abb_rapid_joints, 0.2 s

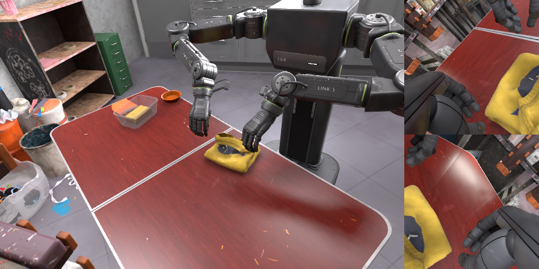R joints 89 56 -100 117 54 -52 51, 521 -160 96, 4 1 -100, 92 39 4, 9, tips 13 30 104, 17 51 105, 4 52 105, -11 53 102, -23 55 92. L joints 80 32 -89 114 45 -70 66, 506 11 97, 4 -1 -100, -92 39 -4, 14, tips 12 -26 104, 18 -52 105, 3 -53 105, -11 -54 102, -23 -55 92. Torso joints 567. Base. Camera 1064 292 619, -60 -52 -60, -59 80 -10
T_ROB_R: MoveAbsJ [89.0,56.3,-99.6,117.5,54.1,-52.3,51.2], vmax, fine, tool0;
T_ROB_R: g_MoveTo 9.0;
T_ROB_R: Set_thumb [13.4,29.9,103.7];
T_ROB_R: Set_index [17.4,50.8,105.3];
T_ROB_R: Set_middle [3.8,52.3,104.8];
T_ROB_R: Set_ring [-10.7,52.8,102.5];
T_ROB_R: Set_little [-23.2,54.9,91.8];
T_ROB_L: MoveAbsJ [80.1,31.8,-89.3,113.5,45.0,-70.3,65.5], vmax, fine, tool0;
T_ROB_L: g_MoveTo 13.7;
T_ROB_L: Set_thumb [12.4,-26.3,104.1];
T_ROB_L: Set_index [17.7,-52.4,105.0];
T_ROB_L: Set_middle [3.3,-52.8,104.9];
T_ROB_L: Set_ring [-10.6,-53.6,101.7];
T_ROB_L: Set_little [-23.0,-54.7,91.8];
Set_torso [566.9];
Set_base [0.0,0.0,0.0];

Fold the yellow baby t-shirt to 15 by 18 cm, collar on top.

T_ROB_R: MoveAbsJ [86.4,51.9,-99.9,114.7,50.7,-52.8,54.7], vmax, fine, tool0;
T_ROB_R: g_MoveTo 13.7;
T_ROB_R: Set_thumb [13.1,25.6,104.7];
T_ROB_R: Set_index [17.4,52.3,105.8];
T_ROB_R: Set_middle [3.8,52.5,105.0];
T_ROB_R: Set_ring [-10.7,52.7,102.5];
T_ROB_R: Set_little [-23.1,54.7,91.7];
T_ROB_L: MoveAbsJ [78.2,27.9,-90.2,107.7,43.1,-68.6,65.3], vmax, fine, tool0;
T_ROB_L: g_MoveTo 14.1;
T_ROB_L: Set_thumb [12.2,-25.7,104.1];
T_ROB_L: Set_index [17.7,-52.7,104.7];
T_ROB_L: Set_middle [3.3,-52.7,104.9];
T_ROB_L: Set_ring [-10.6,-53.5,101.7];
T_ROB_L: Set_little [-23.1,-54.5,91.8];
Set_base [-0.3,0.0,0.0];
